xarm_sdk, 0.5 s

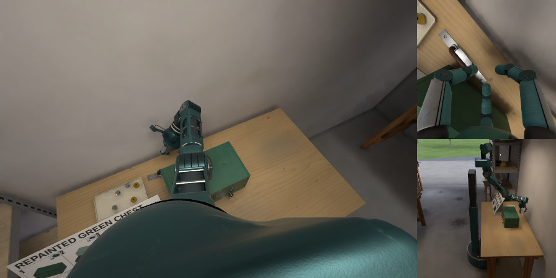R 555 -74 111, 12 14 -98, 31 -95 -10, 40, tips 0 -28 153, 24 14 152, -25 14 152. Base. Head -26 57. Camera 93 -30 876, 49 -23 -84, -43 -90 0
arm.set_servo_cartesian([555.0, -73.7, 110.5, -174.3, -9.2, 17.2])
arm.set_gripper_position(230)
arm.move_thumb(0.0, -28.4, 152.5)
arm.move_index(24.2, 14.0, 152.4)
arm.move_middle(-24.7, 14.2, 152.4)
base.move(0.0, 0.0, 0.0)
head.move(-25.6, 57.4)

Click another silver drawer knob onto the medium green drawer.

arm.set_servo_cartesian([535.8, 73.2, 79.8, -176.0, -2.3, 16.2])
arm.set_gripper_position(229)
arm.move_thumb(0.0, -28.3, 152.5)
arm.move_index(24.6, 14.4, 152.5)
arm.move_middle(-24.9, 14.3, 151.9)
base.move(-0.1, 0.0, 0.0)
